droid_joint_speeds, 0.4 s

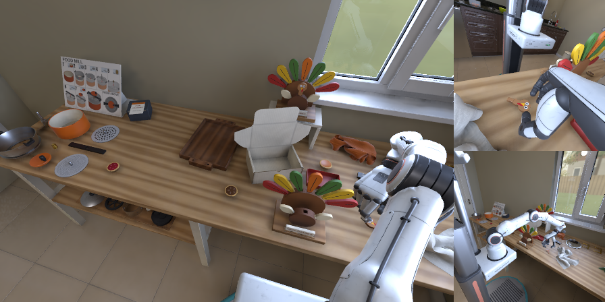R joints 24 63 57 -131 -133 78, 524 -256 851, -30 -19 -94, -68 73 7, 30, tips 23 31 157, 23 102 158, 8 62 106, -14 57 94, -31 56 85. Torso joints 532. Base. Camera 20 178 1599, 66 19 -72, 28 -96 0

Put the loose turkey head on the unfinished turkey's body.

[0.01, 0.01, 0.16, -0.21, 0.30, -0.23, 0.78, 0.000, 0.000, 0.000, 0.000, 0.000, 0.000, 0.000, 0.000, 0.000, 0.000, 0.000, 0.000, 0.000, 0.000, 0.000, 0.000, 0.000, 0.000, 0.000]
